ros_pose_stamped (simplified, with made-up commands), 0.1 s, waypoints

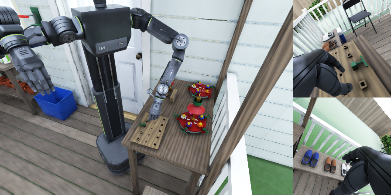R 402 -380 505, 0 0 -100, 99 17 0, 81, tips 13 -10 103, 18 89 104, 3 90 105, -11 90 102, -24 88 86. L 402 62 65, -19 -14 -97, -64 77 1, 17, tips 13 -19 105, 13 -60 105, 6 -37 62, -8 -34 55, -18 -33 50. Base. Camera 930 -370 774, -62 47 -62, 61 79 0
right_pose: {position: {x: 0.4020, y: -0.3804, z: 0.5051}, orientation: {x: -0.644, y: -0.765, z: 0.002, w: 0.002}}
right_gripper: {position: 0.0806}
right_thumb: {thumb_x: 0.0126, thumb_y: -0.0104, thumb_z: 0.1033}
right_index: {index_x: 0.0177, index_y: 0.0891, index_z: 0.1042}
right_middle: {middle_x: 0.0033, middle_y: 0.0897, middle_z: 0.1053}
right_ring: {ring_x: -0.0105, ring_y: 0.0900, ring_z: 0.1022}
right_little: {little_x: -0.0237, little_y: 0.0879, little_z: 0.0857}
left_pose: {position: {x: 0.4021, y: 0.0618, z: 0.0646}, orientation: {x: 0.337, y: -0.934, z: 0.034, w: 0.113}}
left_gripper: {position: 0.0167}
left_thumb: {thumb_x: 0.0127, thumb_y: -0.0188, thumb_z: 0.1046}
left_index: {index_x: 0.0129, index_y: -0.0596, index_z: 0.1053}
left_middle: {middle_x: 0.0057, middle_y: -0.0368, middle_z: 0.0619}
left_ring: {ring_x: -0.0084, ring_y: -0.0339, ring_z: 0.0554}
left_little: {little_x: -0.0180, little_y: -0.0326, little_z: 0.0496}
base: {forward: 0.0000, left: 0.0000, turn_left: 0.000}

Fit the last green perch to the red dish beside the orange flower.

right_pose: {position: {x: 0.4020, y: -0.3811, z: 0.5048}, orientation: {x: -0.644, y: -0.765, z: 0.001, w: 0.002}}
right_thumb: {thumb_x: 0.0125, thumb_y: -0.0103, thumb_z: 0.1033}
right_index: {index_x: 0.0178, index_y: 0.0890, index_z: 0.1043}
right_ring: {ring_x: -0.0106, ring_y: 0.0899, ring_z: 0.1022}
left_pose: {position: {x: 0.4012, y: 0.0150, z: 0.0621}, orientation: {x: 0.281, y: -0.951, z: 0.050, w: 0.119}}
left_gripper: {position: 0.0161}
left_thumb: {thumb_x: 0.0130, thumb_y: -0.0189, thumb_z: 0.1045}
left_index: {index_x: 0.0130, index_y: -0.0593, index_z: 0.1052}
left_middle: {middle_x: 0.0057, middle_y: -0.0367, middle_z: 0.0614}
left_ring: {ring_x: -0.0084, ring_y: -0.0339, ring_z: 0.0556}
left_little: {little_x: -0.0175, little_y: -0.0326, little_z: 0.0488}
base: {forward: -0.0005, left: 0.0004, turn_left: 0.000}
